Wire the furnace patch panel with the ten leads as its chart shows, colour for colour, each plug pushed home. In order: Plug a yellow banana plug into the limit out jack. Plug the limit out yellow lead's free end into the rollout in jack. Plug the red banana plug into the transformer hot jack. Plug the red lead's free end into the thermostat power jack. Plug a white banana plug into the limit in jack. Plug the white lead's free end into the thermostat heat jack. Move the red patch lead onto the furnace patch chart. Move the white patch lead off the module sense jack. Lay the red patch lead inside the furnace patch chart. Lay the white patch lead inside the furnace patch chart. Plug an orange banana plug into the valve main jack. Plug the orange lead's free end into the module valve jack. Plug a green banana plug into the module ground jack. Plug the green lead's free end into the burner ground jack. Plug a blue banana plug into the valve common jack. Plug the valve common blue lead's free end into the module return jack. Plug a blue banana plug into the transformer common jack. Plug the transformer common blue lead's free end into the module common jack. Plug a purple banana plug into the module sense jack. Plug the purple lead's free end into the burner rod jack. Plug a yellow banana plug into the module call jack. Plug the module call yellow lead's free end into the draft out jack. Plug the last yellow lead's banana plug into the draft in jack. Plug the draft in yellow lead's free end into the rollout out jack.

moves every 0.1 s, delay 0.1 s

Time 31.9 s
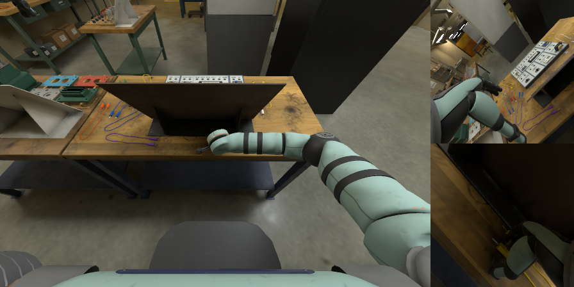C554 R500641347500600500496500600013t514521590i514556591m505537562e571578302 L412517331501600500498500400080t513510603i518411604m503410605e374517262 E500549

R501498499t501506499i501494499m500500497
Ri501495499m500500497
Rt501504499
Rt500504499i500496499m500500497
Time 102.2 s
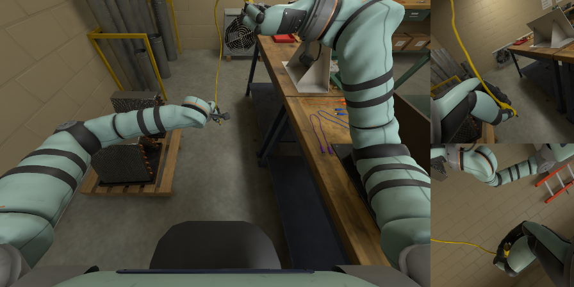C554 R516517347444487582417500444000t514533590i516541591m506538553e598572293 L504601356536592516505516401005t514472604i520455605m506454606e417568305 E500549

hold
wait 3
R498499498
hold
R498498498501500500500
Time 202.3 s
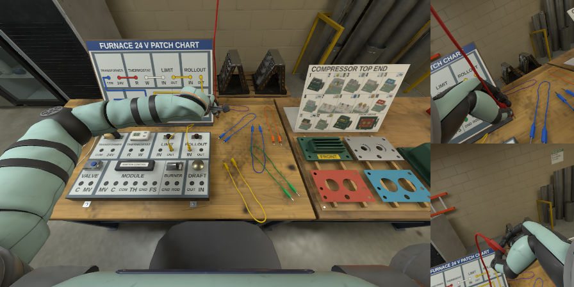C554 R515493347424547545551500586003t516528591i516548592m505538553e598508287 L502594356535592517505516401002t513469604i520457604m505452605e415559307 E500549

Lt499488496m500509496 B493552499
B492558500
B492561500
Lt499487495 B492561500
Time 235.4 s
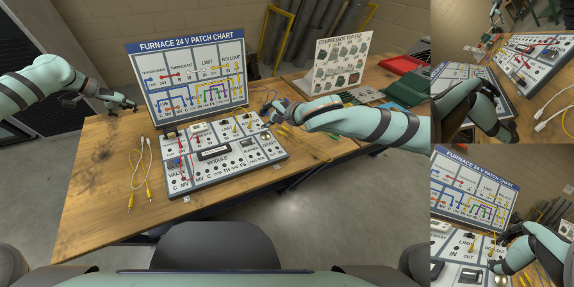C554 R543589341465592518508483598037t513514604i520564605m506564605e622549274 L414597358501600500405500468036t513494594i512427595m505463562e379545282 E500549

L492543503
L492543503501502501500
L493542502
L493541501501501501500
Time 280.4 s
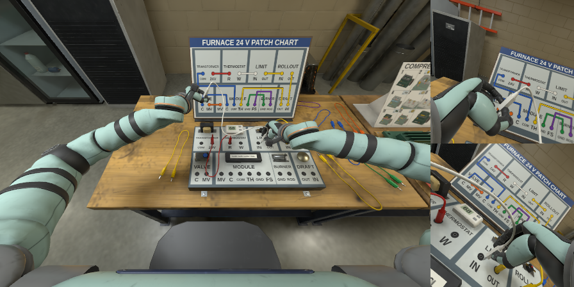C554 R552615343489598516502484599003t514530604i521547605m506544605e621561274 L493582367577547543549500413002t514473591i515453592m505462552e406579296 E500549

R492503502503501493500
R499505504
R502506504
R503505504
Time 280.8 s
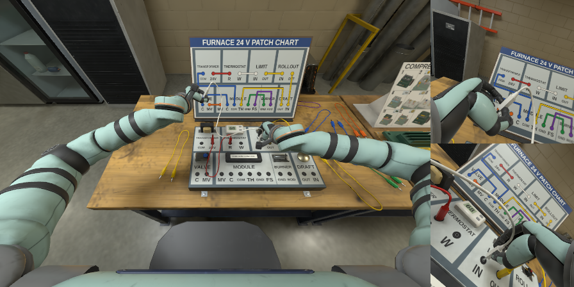C554 R550617345498598519502481598003t514530604i521547605m506544605e616566278 L493582367577547543549500413002t514473591i515453592m505462552e406579296 E500549

R502504503i497489495m499495497
R501503501
R500504500
R499505499
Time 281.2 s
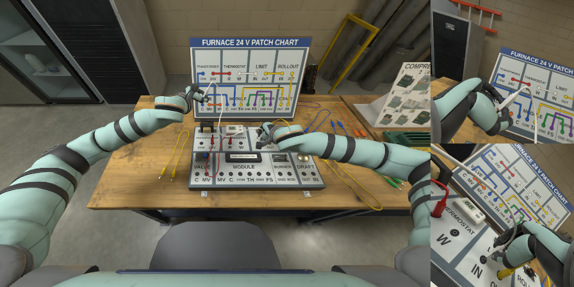C554 R551620346498598519502481598003t513530604i521547605m505544605e616567278 L493582367577547543549500413002t514473591i515453592m505462552e406579296 E500549

hold
R500501498
hold
hold
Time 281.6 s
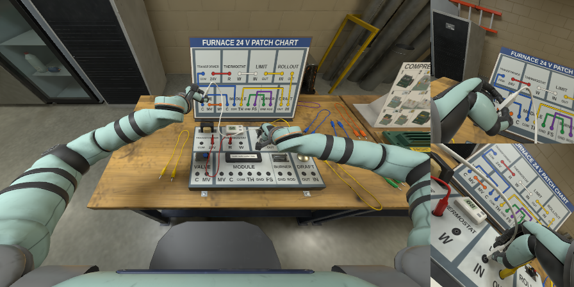C554 R551621346498598519502481598003t513530604i521546605m505544605e616568279 L493582367577547543549500413002t514473591i515453592m505462552e406579296 E500549

R500503499
R500506499
R500508499
R500508499i497493498m499493496
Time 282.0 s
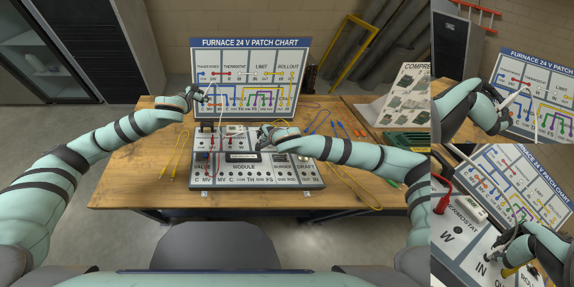C554 R551622346498598520502481598003t513530604i521546605m505544605e616569278 L493582367577547543549500413002t514473591i515453592m505462552e406579296 E500549

R501510499e498503501
R501511499
R501510500
hold
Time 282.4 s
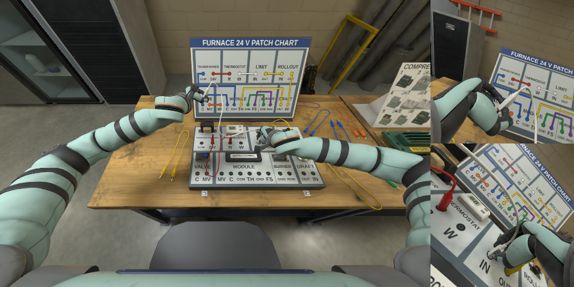C553 R551624347498598520502480598002t513531603i520548606m505544604e615570279 L493582368577547543549500413002t514473591i515453592m505462552e406579297 E500549

Ri498490496
hold
R501503500
R501501500t500509497i498493497m500495498
Rt500503499i499498499m500498499
Rt500499500i500501500m500501500
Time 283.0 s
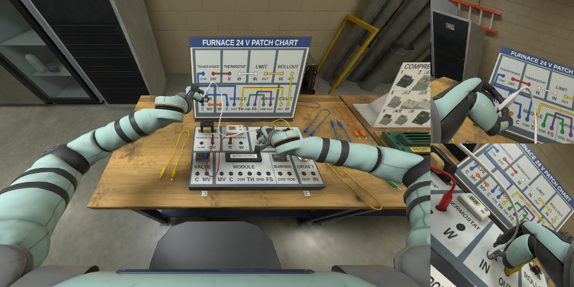C554 R551624346498598519502481598002t514531603i521548605m505544604e615570279 L493582368577547543549500413002t514473591i515453592m505462552e406579297 E500549

Rt500499500i500502500m500502500
Rt500499500i500502500m500503500
Rt500498500i500502500m500503500
Rt500495500i500507500m500508500
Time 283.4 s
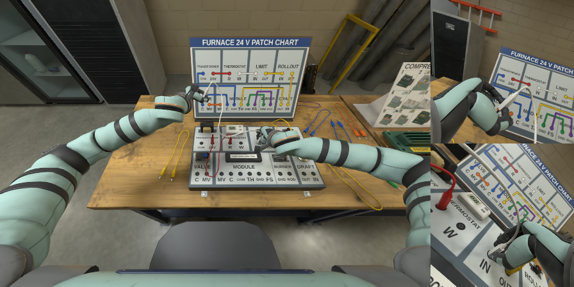C554 R551625346498598519502481598007t514528603i521550605m505546604e615570278 L493582367577547543549500413002t514473591i515453592m505462552e406578296 E500549

Rt499486501i499513500m500514501
Rt499484501i499512500m500515501
Rt499490501m501511501
Rt500497500i499503500
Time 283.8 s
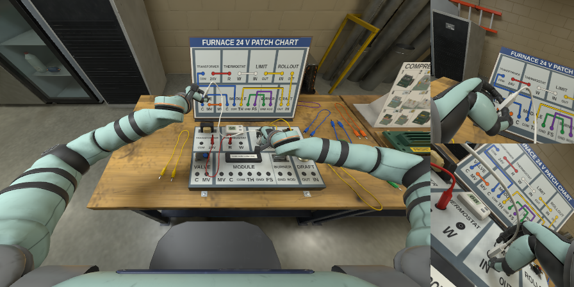C554 R551625346498598519502481598033t513515604i521562605m505560605e615570278 L493582367577547543549500413002t514473591i515453592m505462552e406579296 E500549

Rt500501500
hold
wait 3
R499494499
R499488498
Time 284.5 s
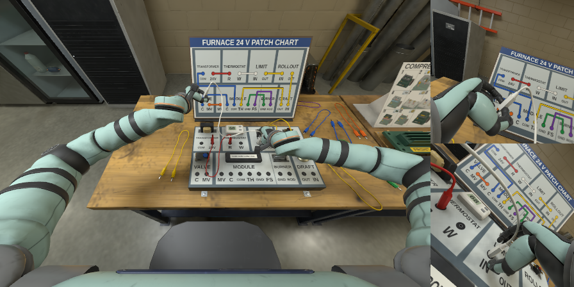C554 R551625346498598519502481598036t513515605i520564605m506563605e615570278 L493582367577547543549500413002t514473591i515453592m505462552e406579296 E500549

R499480498
R498471498t500498500i500502500m500503500
R495463499499500501500t500497500i500503500
R491457501499500503500m500503500e499476509
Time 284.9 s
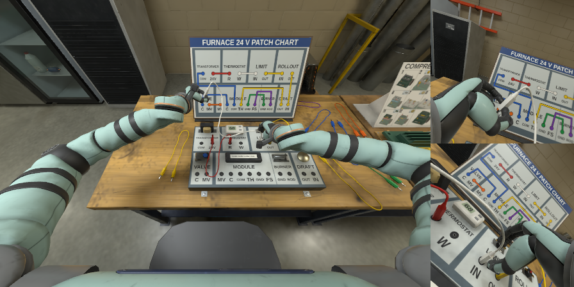C554 R550615345497598519502481598038t513514605i520564605m506565605e616566279 L493582367577547543549500413002t514473591i515453592m505462552e406579296 E500549

R487454503498500504500
R484452506498500504500
R481452507497500505500
R480451508497500506500
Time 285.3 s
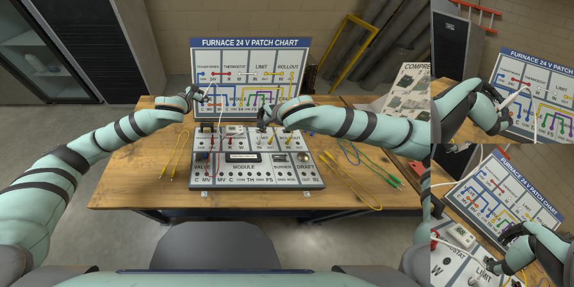C554 R544595348491598517503484599042t513512605i520566605m506567605e615555283 L493582367577547543549500413002t514473591i515453592m505462552e406579296 E500549

R480451508498500506500 Lt502492496i501506497
R479452508498500506500
R476456509497500506500
R472463511497500506500
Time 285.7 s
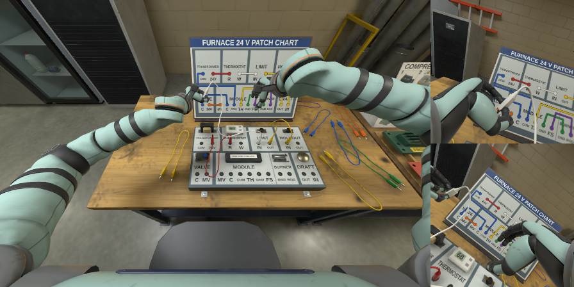C554 R535574352482598513505488599042t513512605i520566605m506567605e610546290 L493582367577547543549500413002t515473591i515452592m505462552e406579296 E500549

R467475514497500507500
R461485517497501508500
R456493518497501508500
R454499519498500508500
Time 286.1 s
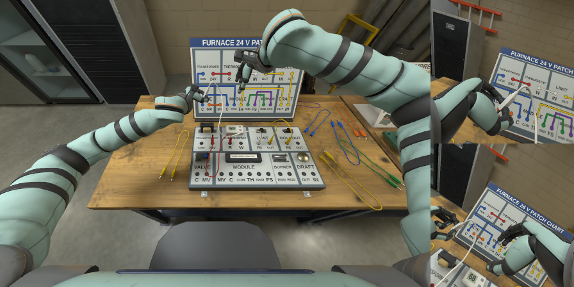C554 R519564359472596507506494600042t513512605i520566605m506567605e597541299 L493582367577547543549500413002t515473591i515452592m505462552e406579296 E500549

R458502517498500507500
R464501514498500507500
R475501510499501505500
R485500505500501503500
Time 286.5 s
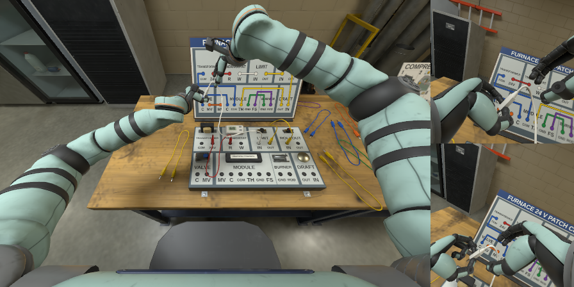C554 R501565367462592503506500600042t513512605i520566605m506567605e582543307 L493582367577547543549500413002t515473591i515452592m505462552e406579296 E500549

R494499502501500502500
hold
hold
hold
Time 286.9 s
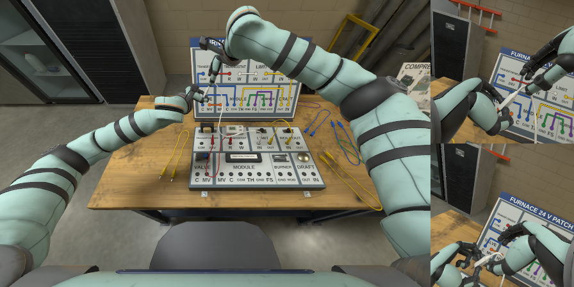C554 R498565368460592503507500600042t513512605i520566605m506567605e578544308 L493582367577547543549500413002t515473591i515452592m505462552e406579296 E500549

hold
hold
R501499498
hold
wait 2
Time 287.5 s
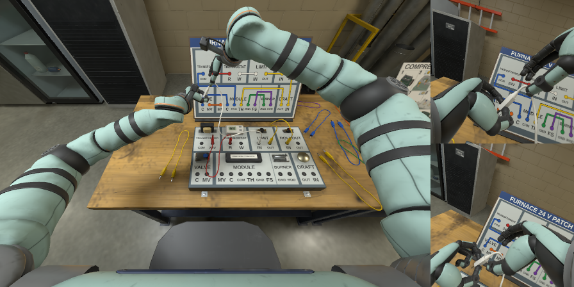C554 R499565368460592503507499600042t513512605i520566605m506567605e578544308 L493582367577547543549500413002t515473591i515452592m505462552e406579296 E500549

R498505498500499499500t500502500
R494512497499498499500t500506500i500497500m500497500
R492516497499497499500t500503500i500498500m500498500
R491518496499498499500t500505500i500495500m500495500
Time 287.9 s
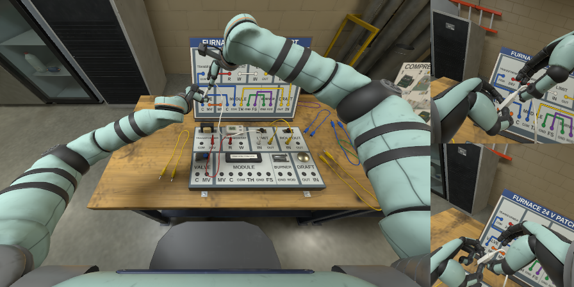C554 R497569368461592502505500600038t513515605i520565605m506566605e577545308 L493582367577547543549500413002t515473591i515452592m505462552e406579296 E500549

R493514496t500501500i500499500m500499500
R497508497500499500500t500507499i500497499m500497499
Rt500501500i500498500m500498500
R500499498t500504500i500497500
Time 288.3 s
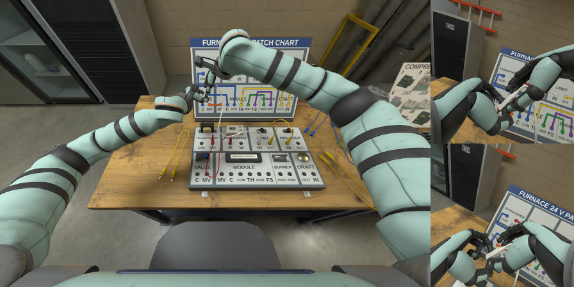C554 R494575367462592500503501600030t513519604i520562605m506563605e576549308 L493582367577547543549500413002t515473591i515452592m505462552e406579296 E500549

Rt500508498i500495499m500495499
Rt500503500i500497500m500496500
Rt500503500i500496500m500496500
Rm500496501
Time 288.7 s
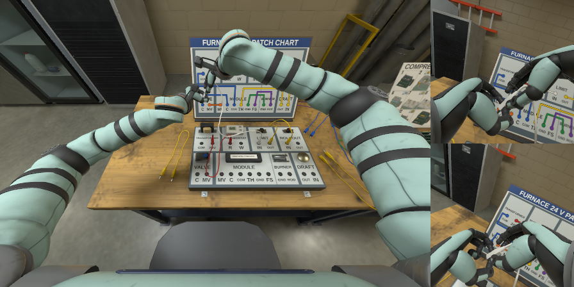C554 R494575367462592500503501600021t513524604i520558605m505558605e575549308 L493582367577547543549500413002t515473591i515452592m505462552e406579296 E500549

Rt500502500i500496500m500496500
Rt500503500i500496500m500495500
Ri500496500m500495500
Rt500503500i500496500m500495500
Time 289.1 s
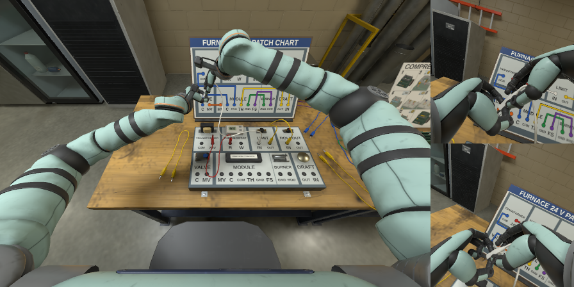C554 R494575367462592500503501600015t513526604i520554605m505553605e575549308 L493582367577547543549500413002t515473591i515452592m505462552e406579296 E500549

Rt500503500i500496500m500495500
Rt500503500i500496500m500495500
Rt500501500i500496500m500500499
Rt500499500i500498500m500499499
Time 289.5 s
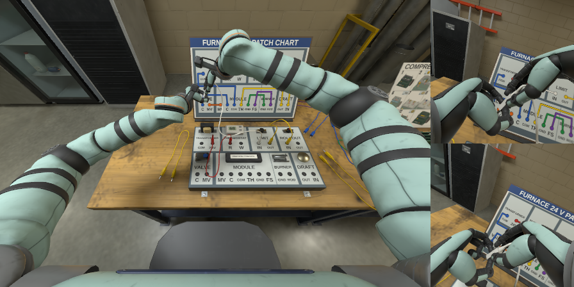C554 R494575367462592500503501600009t513528604i520550605m506549606e575549308 L493582367577547543549500413002t515473591i515452592m505462552e406579296 E500549

Rt500506498i499498499m500496498
Rt501512496i499496498m499493498
hold
Rt501510497
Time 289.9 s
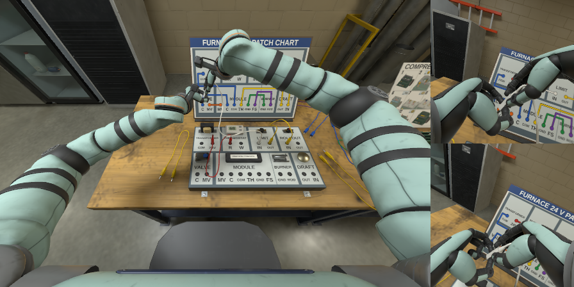C554 R494575367462592500503501600007t513529604i520549605m505548605e575549308 L493582367577547543549500413002t515472590i515452592m505462552e406579296 E500549

Ri499495498
hold
hold
Lt501496498i501503498
